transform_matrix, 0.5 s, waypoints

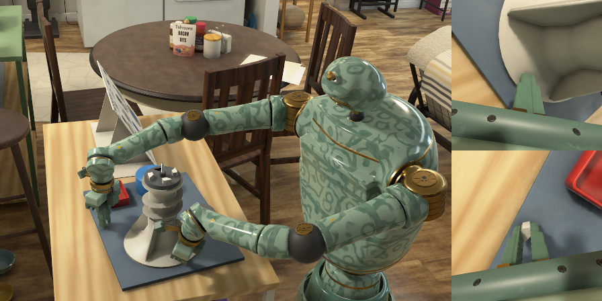R 661 -405 34, -1 -1 -100, -83 -55 1, 13. L 541 -155 37, 0 -44 -90, -74 -61 30, 0. Base. Camera 1144 952 1126, -48 -72 -51, -85 53 5
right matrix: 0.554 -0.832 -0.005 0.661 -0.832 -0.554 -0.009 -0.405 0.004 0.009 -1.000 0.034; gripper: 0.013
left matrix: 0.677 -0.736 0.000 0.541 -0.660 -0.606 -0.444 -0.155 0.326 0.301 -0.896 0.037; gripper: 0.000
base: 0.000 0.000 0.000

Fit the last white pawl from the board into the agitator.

right matrix: 0.410 -0.912 -0.008 0.647 -0.912 -0.410 -0.009 -0.405 0.005 0.011 -1.000 0.082; gripper: 0.007
left matrix: 0.678 -0.735 0.000 0.541 -0.659 -0.608 -0.443 -0.155 0.325 0.301 -0.896 0.037
